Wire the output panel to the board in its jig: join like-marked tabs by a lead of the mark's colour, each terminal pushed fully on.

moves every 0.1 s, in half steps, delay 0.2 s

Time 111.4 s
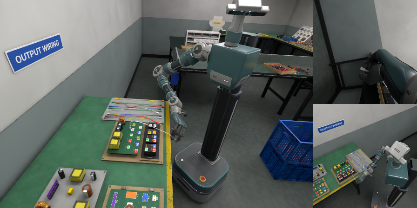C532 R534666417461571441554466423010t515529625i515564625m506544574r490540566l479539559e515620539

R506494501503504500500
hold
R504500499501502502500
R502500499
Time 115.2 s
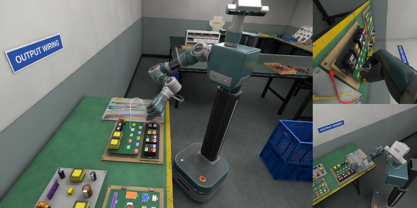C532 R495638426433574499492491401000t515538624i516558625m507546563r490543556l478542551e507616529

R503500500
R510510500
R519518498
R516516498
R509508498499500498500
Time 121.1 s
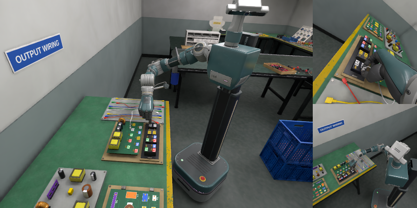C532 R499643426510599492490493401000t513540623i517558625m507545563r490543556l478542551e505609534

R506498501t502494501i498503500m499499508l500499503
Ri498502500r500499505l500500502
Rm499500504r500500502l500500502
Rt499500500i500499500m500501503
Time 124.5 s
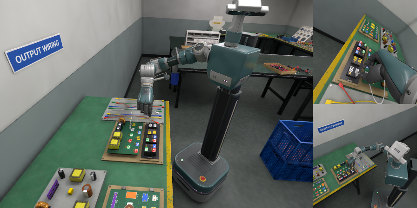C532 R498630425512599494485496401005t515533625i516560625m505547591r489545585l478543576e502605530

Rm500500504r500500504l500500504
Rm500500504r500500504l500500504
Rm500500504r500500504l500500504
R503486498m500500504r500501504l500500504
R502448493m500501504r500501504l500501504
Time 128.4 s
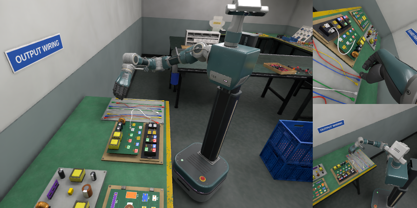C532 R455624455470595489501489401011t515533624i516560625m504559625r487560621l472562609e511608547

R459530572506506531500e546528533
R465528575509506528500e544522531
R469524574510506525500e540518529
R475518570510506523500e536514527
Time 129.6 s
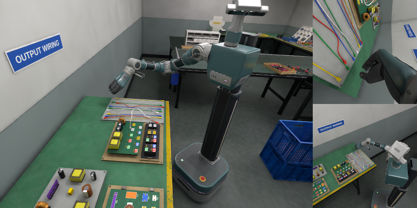C532 R439634487436577504495501400011t515533624i516560625m504559625r487560621l472562609e529617560

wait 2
R502512499t500503500i500497500m502482473r502478474l508478481
R500524497t501509498i501492498m502484449r503479446l508474457
R500530497t500503500i500499500r502488450l505484454
R500528497t501504499i501496499
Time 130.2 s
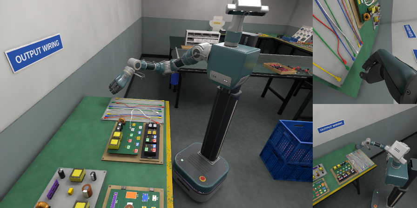C532 R439636487436577504495501400002t515535624i516558625m505546609r489544606l477546599e529618559

R500530497t501511496i502489496m500501494r500502494l500502490
R500530497t500501500i499500500m500500499l500501498
R500528497t501507498i501495498m500500498r500500498l500500498
R502526499t500501500i500501500m500500497r500500497l501500497
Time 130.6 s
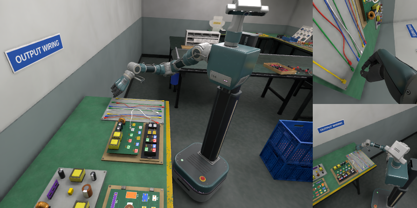C532 R438643487436577504495501400000t515541623i517552624m506543574r490540566l479539560e530620558

R502516499t500499500i500502500m500500501r500500501l501500500
Rt500501500i499500500m500500499r500501500l500501499
Rt500503499i500497499m500500498r500501499l500501499
Rt501508497i501492497r500500497l500500497
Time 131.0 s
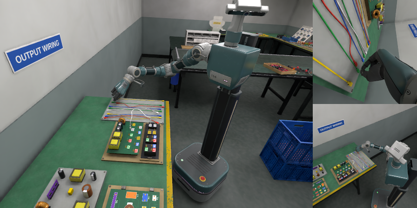C532 R438647486436577504495501400000t515541623i517555624m506543573r490540565l479539559e531621558

Rt501510496i502490496m500500497r500500497l500500498
Rt500501500i500499500m500500497r499500497l501500498
Rt500499500i500500501m500500497r499500497l500501498
Rm500500497r500501498
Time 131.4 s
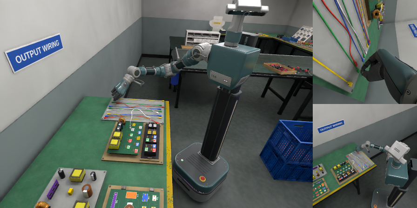C532 R438647486436577504495501400000t515541623i517554625m506544568r490540561l479540555e531621558

Rt500497501i500502501m500500505r500500505l500499504
Rt500497501
hold
Rm500500502r500500502l500500502
R504504499m500500502
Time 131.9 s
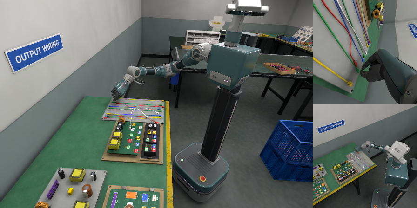C532 R438647486436577504495501400000t515538624i517555625m506543573r490540565l479539559e531621558

R504514499m500500501
R502522499500498500500
R494520499
R487514500
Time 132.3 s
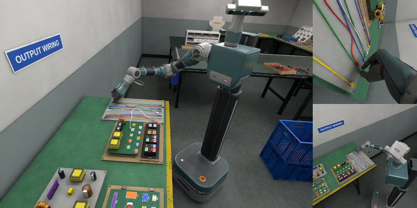C532 R438650486436577504495501400000t515538624i517556625m506543574r490540566l478539560e532622557

R480504500
R476502501
R471504502i499501500
R471504502
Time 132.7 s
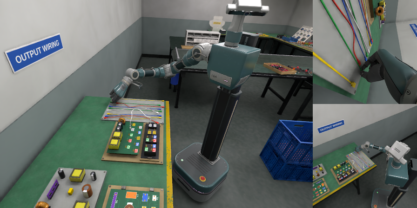C532 R433651486436577503496501400000t515538624i517556625m506543574r490540566l478539560e529622555

R473502501
R478502502
hold
hold
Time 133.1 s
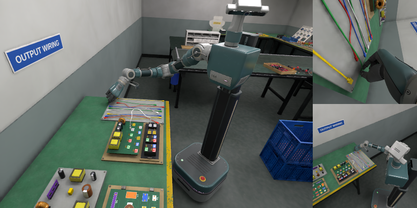C532 R427652487436577503496501400000t515538624i516556625m506543574r490540566l478539560e526621552

R504496499
hold
Rt500498500i500502500
Rt500493500i499507500
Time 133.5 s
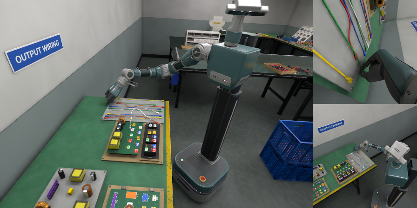C532 R427652487436577503496501400000t515538624i516556625m506543574r490540566l478539560e525621552

Rt500493500i499507500
hold
hold
Rt500499500
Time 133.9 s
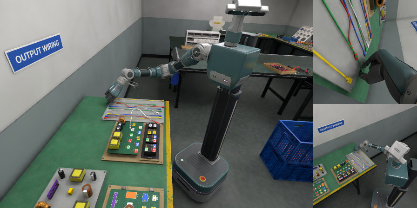C532 R427652487436577503496501400007t515531624i515562625m506543574r490540566l478539560e525621552

hold
hold
hold
R497502500497504500500
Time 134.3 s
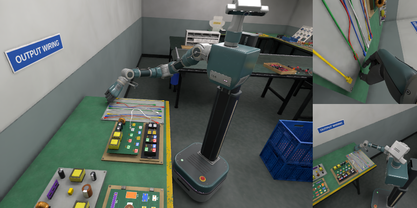C532 R427652487436577503496501400008t515530624i515563625m506543574r490540566l478539560e525621552

R493506501493506501500
R493508501493506501500
R494508502496504501500
hold
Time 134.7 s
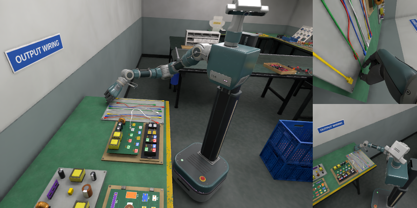C532 R426653487436577502493497400008t515530624i515563625m506543574r490540566l478539560e526622551

R500504500498500501500
R502502499t502499501
hold
Rt502502500i500498500
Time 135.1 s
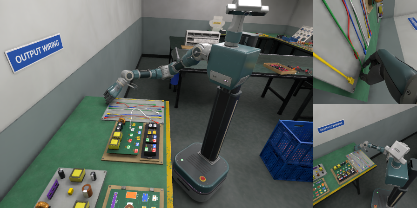C532 R425654487436576502492496400008t513530624i515563625m506543574r490540566l478539560e526623551

R503504500t502505500i501495500
R503506500
Rt502505500i501495500
Rt502506500i501495500
Rt502506500i501494500
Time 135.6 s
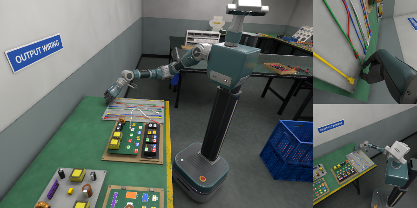C532 R425654487435576502492495400003t513533625i516560626m506543574r490540566l478539560e526623551

Rt501502499i500497499
Rt502505498i501493498m500500499r500500499l501500499
Rt503510497i502489496m500500497r500500497l501500497
Rt502511497i502488496
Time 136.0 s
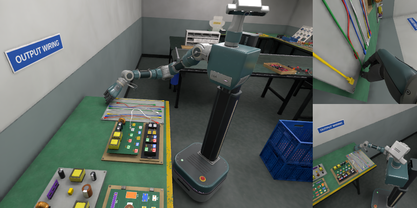C532 R425654487435576502492495400000t513535625i516558626m506543574r490540566l478539560e526623551

R503506500i502488496m500500497r500500497l501500497
Rt501508498i501491497
Rt501502499i501497499m500500501r500500501l500500501
Rt500499500i500501500
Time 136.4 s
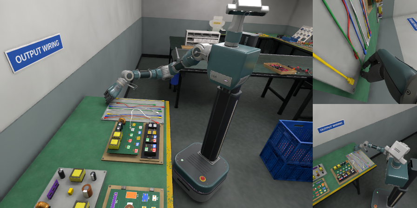C532 R425654486435576501492495400000t514537624i516558626m506544571r490540563l479539556e526623551

Rt500499500i500502500
Rt501498500i500502500
Rt501498500i500503500
Rt501494500i499507500
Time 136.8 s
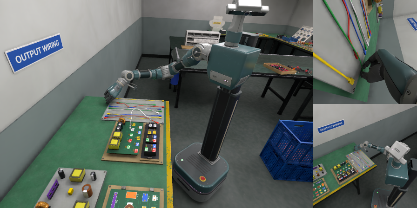C532 R425654487435576501492495400001t513535624i516559626m506544572r490540564l479539558e526623551

Rt501493500i499507500m500500501r500500501l500500501
Rt502492500i499507500r500500502
Rt503493501i499505500m500500502l500500501
Rt504494501l500500501
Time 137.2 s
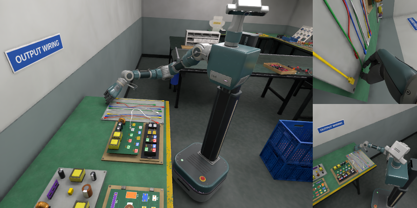C532 R425654487435576502492495400007t513532624i515563625m506544573r490540564l479539558e526623551

Rt504497501i500501500
Rt503503500i501496499m500500499
Rt503508499i501491498m500500497r500500497l501501498
Rt503509498i501490497
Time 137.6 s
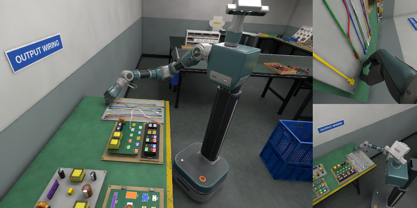C532 R425654487435576502492495400010t512529624i515566625m506544574r490540566l478539559e526623551

Ri501493498m500500497r500500497l501500497
Rt503505499m500500497r500500497l500500498
Rm500500497r500500497l500500498
Rm500500497r500500497l500500498
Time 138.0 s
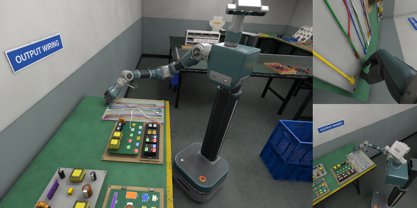C532 R425654487435576502492496400000t513536622i516559623m506544571r490540563l479540557e526623551

Rt502503500i500497500m500500497r500500497l500501498
R504502499t502500500i500500501m500500497l500501498
R504498499t502499501i500501501m500500497r500501499l500501498
R504494499m500500499r499502500l501500500
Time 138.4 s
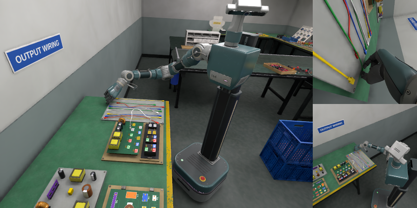C532 R425654487435576502492495400000t513536623i516558624m507544567r490540559l479540554e526623551

Rm500500502r499501501l500500501
Rt501497500i499502500m500500504r500500503l500499502
R503496500l500499503
Rt500496501i499503501m500500506r500499506l501499505
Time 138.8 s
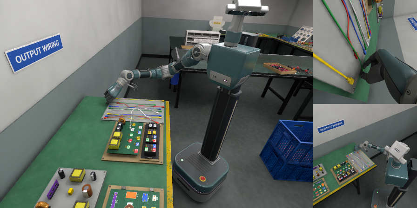C532 R425654487436577502492496400002t515535624i516560625m507544567r490541559l478541554e526623551

Rt500497501i500503501
Rm500499504r500499503l500499503
Rm499500502r500500501
Rr500500501
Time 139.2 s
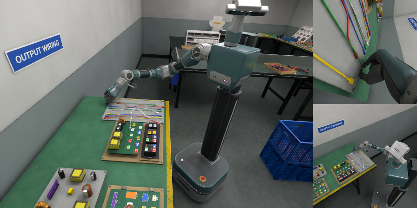C532 R425653487436577502492496400008t515530624i515564625m507544573r490540565l479539559e526623551

Rt500503500i500498500
R502502499t500506500i500495500
R502506499i500494500
R503506498t500505500i500494500
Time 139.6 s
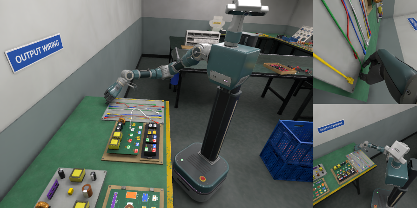C532 R425653487436576502492496400007t515531625i516563626m506544574r490540566l478539560e526623551

Rt502506500i501494500
Rt502506500i501493500
Rt502505498i501495498
Rt502509496i501492496m500500498r500501498l501501498
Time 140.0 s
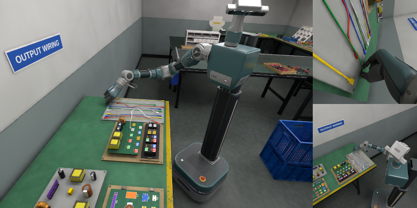C532 R425654487435576502492496400000t513535625i516558627m506544574r490540566l478539560e526623551

Rt503512495i502489495m501500497r500500497
Rt502510497r500500497l501501497
Rt502510497m500500497r500500497
Rm500500497r500500497l501500498
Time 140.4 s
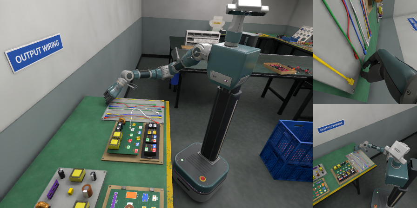C532 R425654486435576502492495400000t514537624i516558626m506544572r490540564l479540558e526623551

R504500502m500500497r500500497l500500498
R504496502
R506492501i502488496m500500497r500500497l500500498
R507492499t501507498i501491497m500500497l500501498
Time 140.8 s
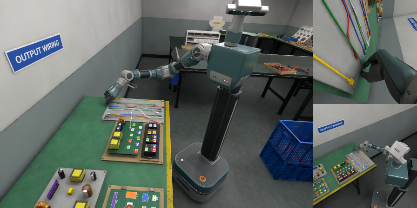C532 R425654487436576502492496400000t514537624i516558626m507544568r490540560l479540555e526623551

R507494499t501504499i501494498m500500497r500501498
Rt501505499i501493498m500500499r500502500
Rt502507499
Rt502508498i501492498
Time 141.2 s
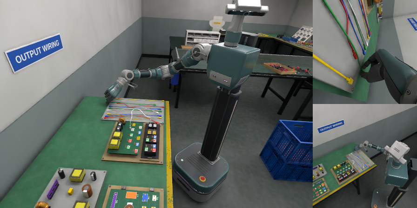C532 R425653487436576502492496400000t513536624i516557626m507544565r490541558l479541553e526623551

Rt502509497i501491497m500500499r499501499
Rt502506498i501493498
R504498499m500500501r499500500
R507498499t502507498l500500501
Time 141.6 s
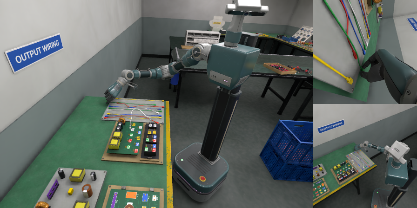C532 R426653487436576502492496400000t513536624i516557626m507544565r490542558l479541553e526623551

Rt502508498i501492497m500500501
Rt503509498i502490497m500500499r500500499l500500499
R504500499t503510497i502489496m500501498r500501498
Rt503511497m500501498l500501498
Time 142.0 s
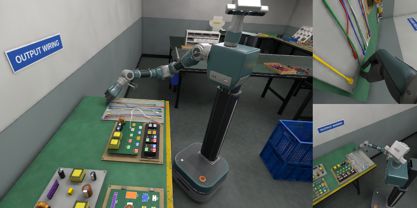C532 R426653487436576502492496400000t513536624i516557626m507544566r489542558l478541553e526623552

Rt502507498i501492497m500500499
Rt500502499i500498499m500499501r500499501l500500501
Rt500499500i500501500
Rt500499500i500501500
